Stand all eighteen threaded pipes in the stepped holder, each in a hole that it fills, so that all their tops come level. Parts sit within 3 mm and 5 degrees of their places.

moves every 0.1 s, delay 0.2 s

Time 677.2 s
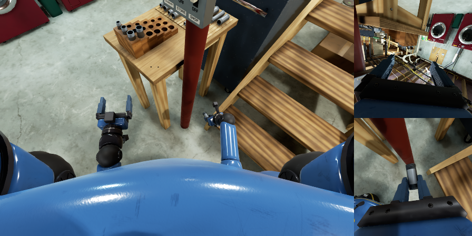C566 R545727350477587544589500546026e550653247 L434632328491505599400500491094e448634191 E500566

R500479500e500480500 L500480499e500480500
R500479500e500480500 L500480500e500480500
R500479500e500480500 L500478500e500480501
R500479500e500480500 L500479500e500480500
R500480500e500480500 L500481500e500480500
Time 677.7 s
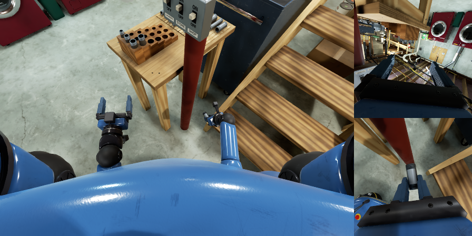C566 R545727350477587544589500546026e550653247 L434632328491505599400500491094e448634190 E500566

R500480500e500480500 L500480500e501480500
R500480500e500480500 L500480500e501480500
R500480500e500480500 L500480500e500480500
R500480500e500480500 L500480500e500480500
R500479500e500480500 L500480500e500480500
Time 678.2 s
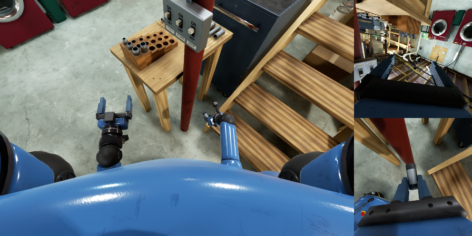C566 R546727350477587544589500546026e550653247 L434632328491505599400500491094e448634190 E500566

R500479500e500480499 L500479500e500480500
R500480499e500480500 L500480500e500480500
R500479499e500480500 L500480499e500479500
R500479500e500480500 L500479499e500479500
R500479500e500480500 L500479500e500480500
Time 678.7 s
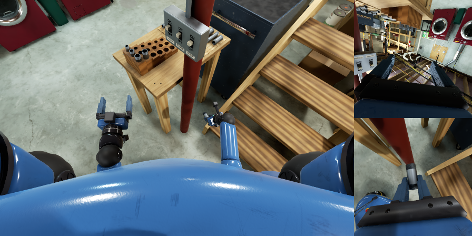C566 R546727350477587544589500546026e550653247 L434632328491505599400500491094e448634191 E500566

R500480500e500480500 L500480500e500480500
R500482500e500480501 L500483500e500480500
R500486500e500480502 L500486500e500480500
R500490500e500485501 L500490500e500485500
R500494500e500493500 L500495500e500493500
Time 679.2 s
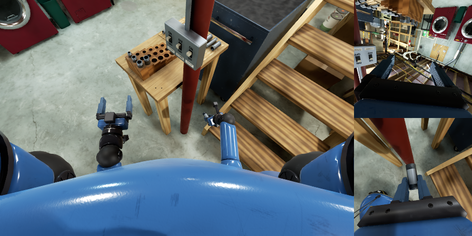C566 R546727350477587544589500546026e550652248 L434632328491505599400500491094e448633190 E500566

R500497500
hold
hold
R504496499500497496500
R510492499500493492500
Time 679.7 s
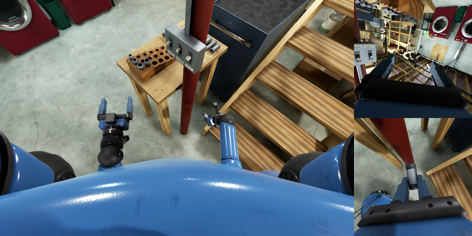C566 R546729350477587544589500546026e550653248 L434634328491505599400500491094e448634190 E500566

R516489501500490488500
R520486502499488484500
R525482501498487481500
R530479501498487479500
R532477500497487478500
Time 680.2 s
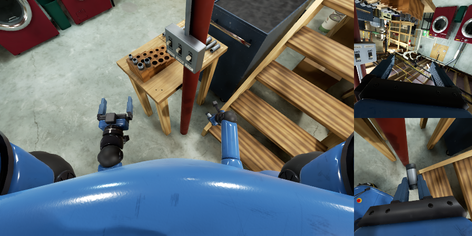C566 R552724350487590541580485558026e550653248 L434634328491505599400500491094e448634190 E500566

R533475499496488478500
R534472498495490478500
R534470497494491478500
R534467495494492479500
R535465494493494479500
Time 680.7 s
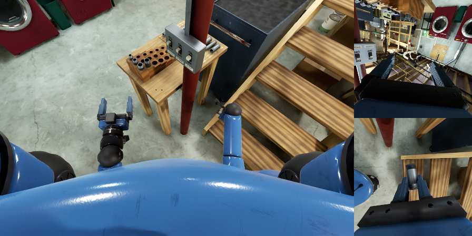C566 R570711350515592536553462576026e550653250 L434634328491505599400500491094e448634190 E500566

R534464491492495479500
R533462489492497480500
R532459486492499481500
R530458484491500482500
R528457481491501482500
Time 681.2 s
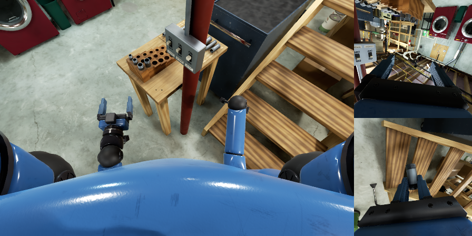C566 R588692345547584527527457586026e551653251 L434634328491505599400500491094e448634190 E500566

R526457479491503483500
R523456476490504485500
R520456474490506486500
R517456471491507486500
R515457470491508487500
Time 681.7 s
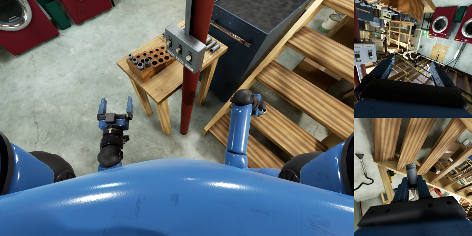C566 R602671336570570514517465592026e551653252 L434634328491505599400500491094e448634190 E500566

R511462470491509490500
R507467471493509492500
R504475477495507494500
R502483484496505496500
R501490491498503498500
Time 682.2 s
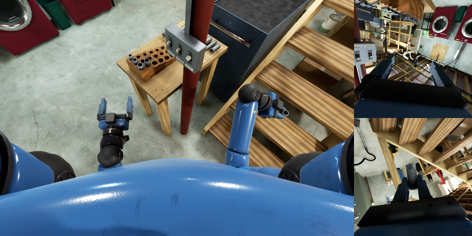C566 R610649320584554493523476594026e551653254 L434634328491505599400500491094e448634190 E500566

R501495496499502499500
hold
hold
hold
hold
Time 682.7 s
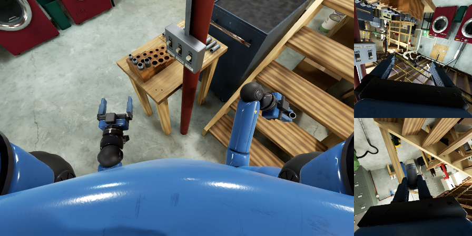C566 R611642314586549484529479594026e551653255 L434634328491505599400500491094e448634190 E500566

B500503499
B501507496
B501510494
B501513492
B502516490
B502519488
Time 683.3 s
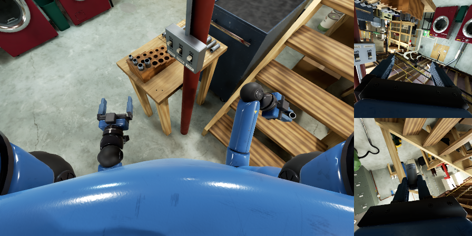C566 R611642314586549484529479594026e551653255 L434633328491505599400500491094e448634190 E500566

B502522487
B503525485
B504528483
B504531481
B504534479
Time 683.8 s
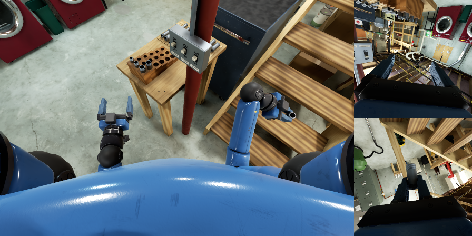C566 R611642314586549485529479594026e552653255 L434633328491505599400500491094e449634190 E500566

B504537477
B504540475
B505542474
B506544473
B506547471
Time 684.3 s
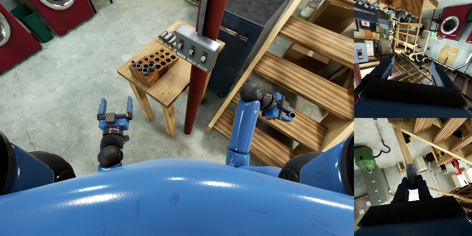C566 R611642314586549485529479594026e551653255 L434633328491505599400500491094e447634190 E500566

B506549470
B506551469
B507553467
B507555466
B507557465
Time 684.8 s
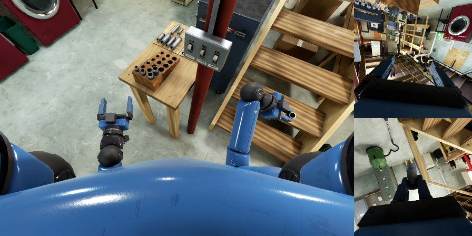C566 R611642314586549485529479594026e553653255 L434633328491505599400500491094e451634190 E500566

B507559464
L499500500 B508560463
B508561462
B509562462
B509563461
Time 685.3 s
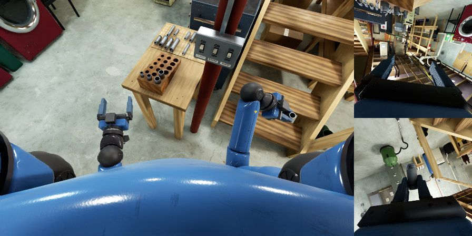C566 R611642314586549485529479594026e554653255 L434633328491505599400500491094e452634190 E500566

B509564460
B508565460
B508566460
B509566459
B509566459
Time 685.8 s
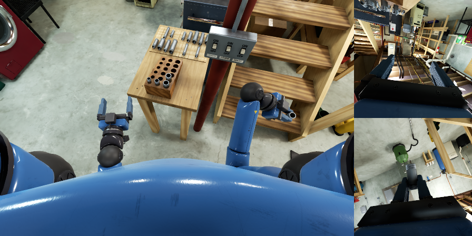C566 R611642314586549485529479594026e554653255 L434633328490505599400500490094e452634189 E500566

B509566459
B509566460
B509566460
B509566459
B509565460
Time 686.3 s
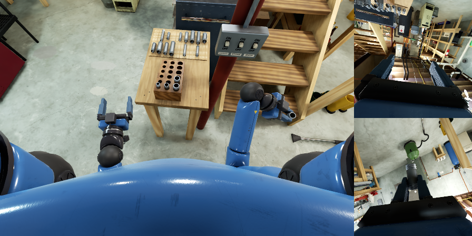C566 R611642314586549485529479594026e554653255 L434633328491505599400500491094e452634189 E500566

B508564461
B508563461
B508562461
B508561462
B508560463
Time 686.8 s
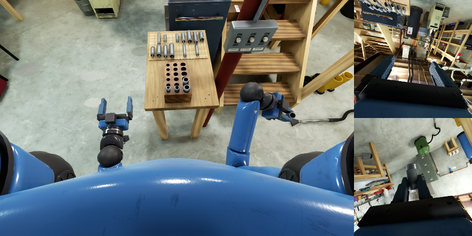C566 R611642314586549485529479594026e554653255 L434633328491505599400500491094e452634190 E500566

B508558465
B507556465
B507554466
B507553468
B506551469
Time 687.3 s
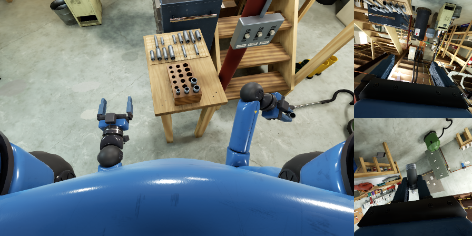C566 R612642314586549485529479594026e554653255 L434634328491505599400500491094e452634189 E500566

B506549470
B506547471
B505544473
B505541474
B505539476
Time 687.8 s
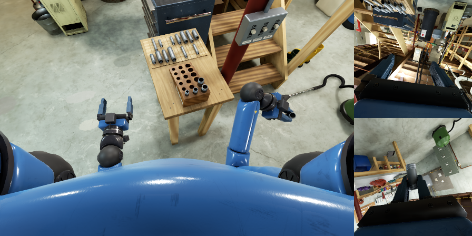C566 R611642314586549485529479594026e554653255 L434634328491505599400500491094e451634190 E500566

B504537478
B503534479
B504531481
B503528483
B503524485
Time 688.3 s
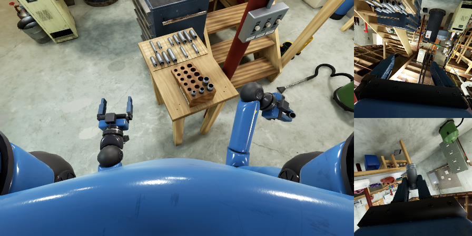C566 R612642314586549485529479594026e553653255 L434634328491505599400500491094e450634190 E500566

B502521487
B502519489
B502516490
B502512492
B501509494
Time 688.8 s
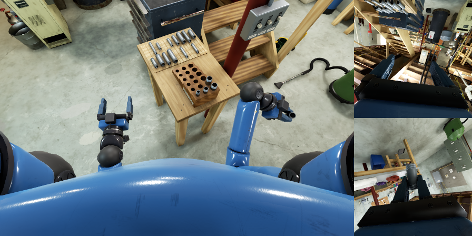C566 R611642314586549485529479594026e552653255 L434633328491505599400500491094e449634190 E500566

B500506496
hold
B501502499
B503507497
B505513493
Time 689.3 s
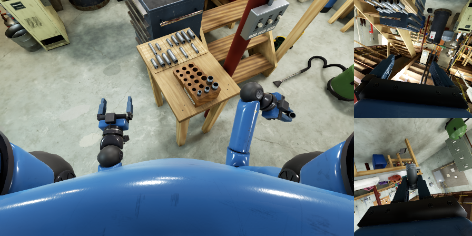C566 R611642314586549485529479594026e551653255 L434634328491505599400500491094e448634190 E500566

B507519490
B510524487
B512530484
B514535481
B516539479
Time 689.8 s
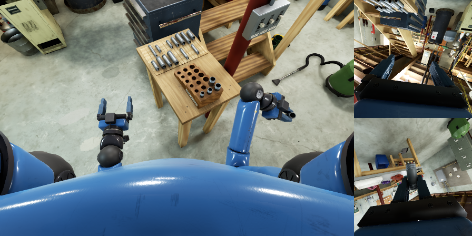C566 R611642314586549485529479594026e552653255 L434633328490505599400500490094e450634190 E500566

B518543477
B520548474
B522552471
B523555470
B524558469
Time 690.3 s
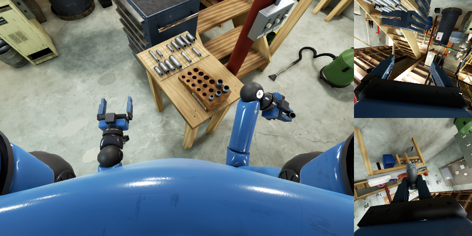C566 R611642314586549485529479594026e553653254 L434633328490505599400500490094e451634189 E500566

B526561467
B527563466
B527564465
B528565464
B529566464
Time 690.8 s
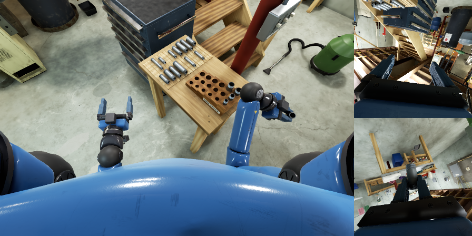C566 R611642314586549485529479594026e554653254 L434633328491505599400500491094e452634189 E500566

B528566464
B528565464
B527564465
B527563466
B526561466
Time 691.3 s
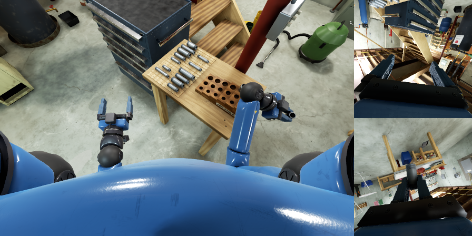C566 R611642314586549485529479594026e555653254 L434633328491505599400500491094e452634188 E500566

B525559467
B523556470
B522553471
B521549473
B519545476
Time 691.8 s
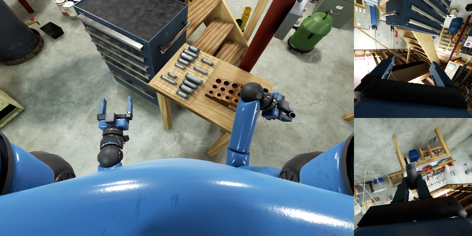C566 R612642314586549485529479594026e554653254 L434634328491505599400500491094e452634189 E500566

B517541478
B515536480
B512531483
B510526486
B508521489
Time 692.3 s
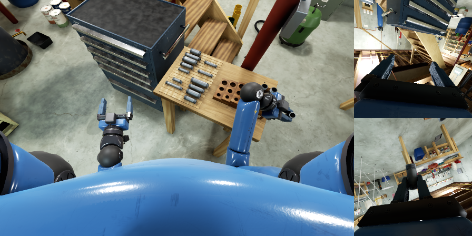C566 R612642314586549484529479594026e552653254 L434634328491505599400500491094e448634190 E500566

R501500499 B506515492
B504509495
hold
hold
hold
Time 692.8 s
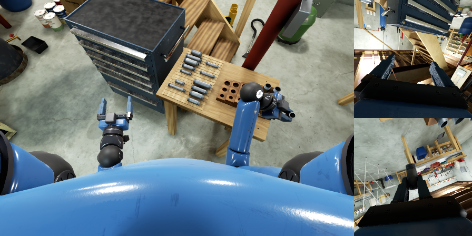C566 R612642314586549484529479594026e552653254 L434634328491505599400500491094e449634190 E500566

hold
hold
hold
hold
hold
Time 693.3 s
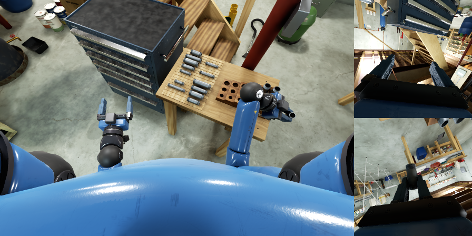C566 R611642314586549485529479594026e551653255 L434633328491505599400500491094e448634190 E500566

hold
hold
B503501499
B509502497
B516504494
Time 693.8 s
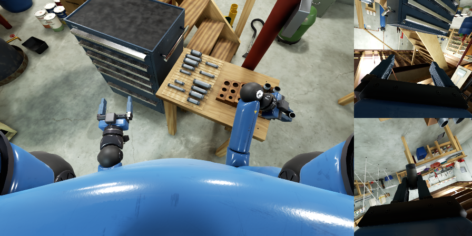C566 R611642314586549485529479594026e551653255 L434633328491505599400500491094e448634190 E500566

B521505492
B526507490
B531508489
B536509487
B538509486
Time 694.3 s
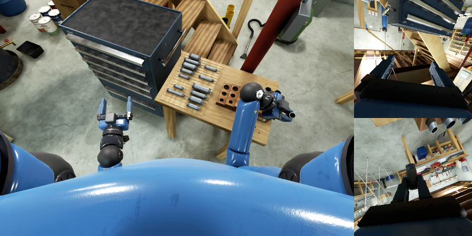C566 R611642314586549485529479594026e551653255 L434633328491505599400500491094e448634190 E500566

B540509485
B541510485
B542510485
B541510485
B539509485
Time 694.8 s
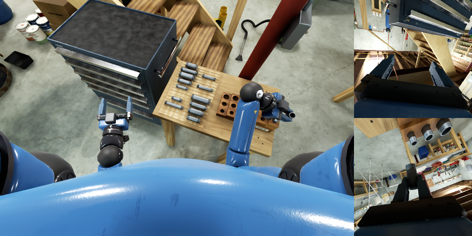C566 R611642314586549484529479594026e551653252 L434633328491505599400500491094e449634188 E500566

B535509486
B532508488
B528507490
B523505492
B516504494
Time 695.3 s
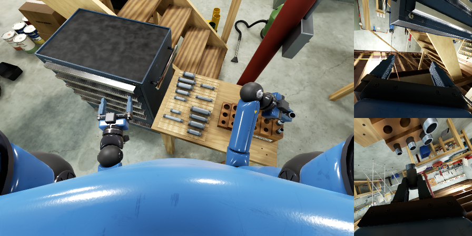C566 R611642314586549484529479594026e551653253 L434634328491505599400500491094e449634188 E500566

B510503496
B505501498
hold
hold
hold
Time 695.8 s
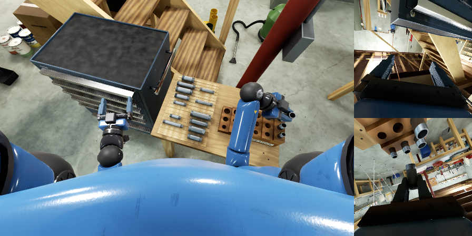C566 R611642314586549484529479594026e551653254 L434634328491505599400500491094e448634190 E500566

hold
hold
R499505500
R499513500
R499521501
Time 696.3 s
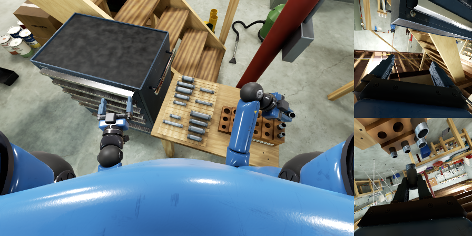C566 R611642314586549484529479594026e551653254 L434634328491505599400500491094e448634190 E500566

R499527501
R498530501
R498530501
R498526501
R499519501
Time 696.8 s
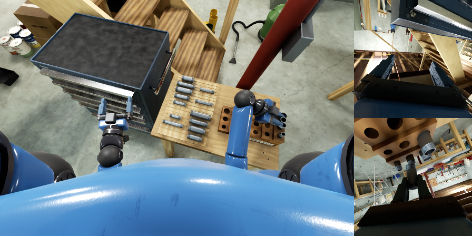C566 R610656314586549484529479593026e550653249 L434633328491505599400500491094e448634190 E500566

R499511500
R499505500
hold
hold
hold
